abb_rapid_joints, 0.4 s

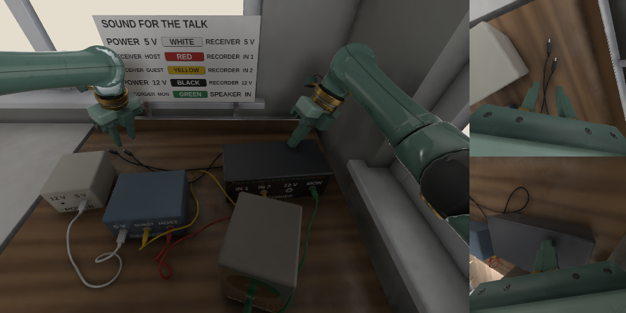R joints 90 1 -53 35 115 -118 32, 648 -39 890, -13 37 -92, 57 -73 -38, 0. L joints 119 52 -119 81 119 -93 123, 582 420 875, 4 19 -98, 93 -37 -3, 32. Torso joints 226. Base. Head 13 45. Camera 193 18 1263, 69 15 -70, 22 -98 0
T_ROB_R: MoveAbsJ [90.4,1.1,-52.9,35.0,114.9,-117.5,32.2], vmax, fine, tool0;
T_ROB_R: g_MoveTo 0.0;
T_ROB_L: MoveAbsJ [118.7,52.2,-119.4,81.1,118.9,-92.8,123.0], vmax, fine, tool0;
T_ROB_L: g_MoveTo 32.4;
Set_torso [226.5];
Set_base [0.0,0.0,0.0];
Set_head [12.6,44.7];

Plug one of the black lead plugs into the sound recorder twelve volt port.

T_ROB_R: MoveAbsJ [89.5,0.5,-53.1,33.6,113.4,-115.9,30.3], vmax, fine, tool0;
T_ROB_L: MoveAbsJ [109.8,52.6,-116.1,62.3,119.9,-86.4,111.6], vmax, fine, tool0;
Set_torso [225.5];
Set_base [0.0,-0.2,0.0];
